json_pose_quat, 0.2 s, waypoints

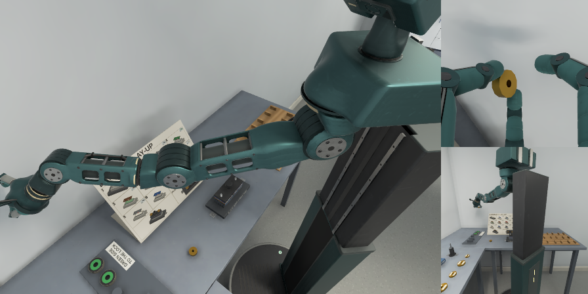R 867 -50 357, 77 -43 -47, -22 -87 44, 39, tips 0 -22 152, 29 17 153, -24 14 156. Base. Camera 331 382 934, -5 -69 -72, -100 8 -1
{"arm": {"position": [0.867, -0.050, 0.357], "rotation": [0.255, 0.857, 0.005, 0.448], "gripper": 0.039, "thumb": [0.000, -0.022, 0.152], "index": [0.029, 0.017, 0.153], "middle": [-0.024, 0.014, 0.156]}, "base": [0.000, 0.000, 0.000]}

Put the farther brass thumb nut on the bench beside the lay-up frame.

{"arm": {"position": [0.867, -0.049, 0.357], "gripper": 0.025, "thumb": [0.000, -0.017, 0.150], "index": [0.030, 0.017, 0.153], "middle": [-0.018, 0.011, 0.154]}, "base": [-0.013, 0.000, 0.021]}
